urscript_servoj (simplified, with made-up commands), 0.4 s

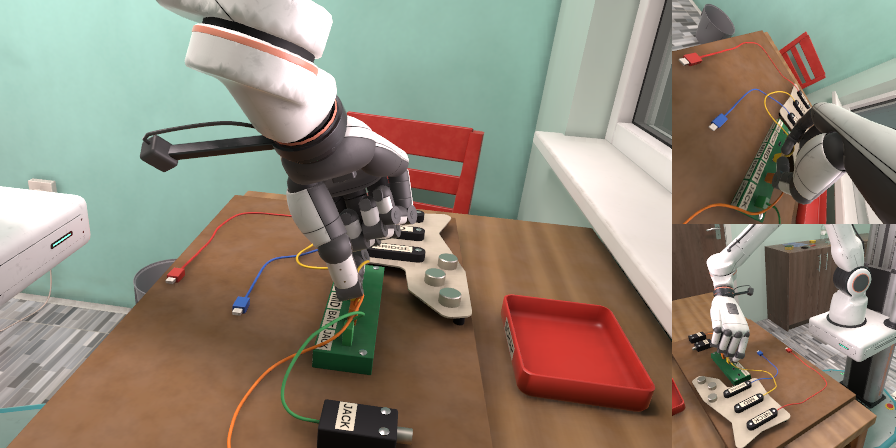R joints 16 19 111 -111 -63 51, 610 -10 818, 36 -3 -93, 2 100 -3, 0, tips 25 52 155, 26 81 157, 10 62 91, -14 58 81, -31 58 74. Torso joints 397. Base. Camera 645 -515 1106, -12 91 -40, 99 15 6
servoj([0.2769, 0.3386, 1.9314, -1.9406, -1.1023, 0.8981])
rq_move(255)
set_thumb([0.025, 0.052, 0.155])
set_index([0.026, 0.081, 0.157])
set_middle([0.010, 0.062, 0.091])
set_ring([-0.014, 0.058, 0.081])
set_little([-0.031, 0.058, 0.074])
set_torso([0.397])
set_base([0.000, 0.000, 0.0000])

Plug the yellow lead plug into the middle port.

servoj([0.2777, 0.3488, 1.9321, -1.9382, -1.0949, 0.8855])
set_thumb([0.029, 0.080, 0.139])
set_index([0.032, 0.054, 0.139])
set_middle([0.010, 0.064, 0.089])
set_ring([-0.014, 0.060, 0.079])
set_little([-0.030, 0.059, 0.073])
set_base([0.000, 0.000, -0.0001])
